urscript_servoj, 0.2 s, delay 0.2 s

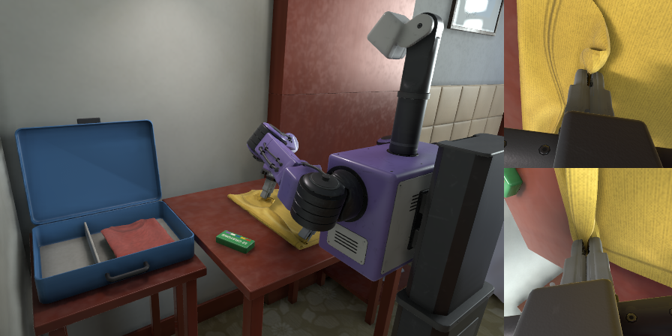R joints 85 36 77 140 -108 -48 126, 259 79 89, 0 70 -72, 0 -72 -70, 5. L joints 104 -9 59 54 -34 -114 95, 553 10 94, 0 41 -91, 0 -91 -41, 4. Torso joints 619. Base. Camera -354 710 587, 78 -54 -32, -56 -83 4
servoj([1.4910, 0.6246, 1.3442, 2.4432, -1.8869, -0.8323, 2.1950]) # right
rq_move(241) # right
servoj([1.8134, -0.1614, 1.0300, 0.9495, -0.5959, -1.9936, 1.6516]) # left
rq_move(245) # left
set_torso([0.619])
set_base([0.000, 0.000, 0.0000])

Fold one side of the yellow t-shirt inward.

servoj([1.4773, 0.6374, 1.3409, 2.4455, -1.9100, -0.8147, 2.1853]) # right
rq_move(236) # right
servoj([1.8054, -0.1712, 1.0234, 0.9387, -0.5999, -1.9907, 1.6497]) # left
rq_move(251) # left
set_base([0.000, 0.000, -0.0002])
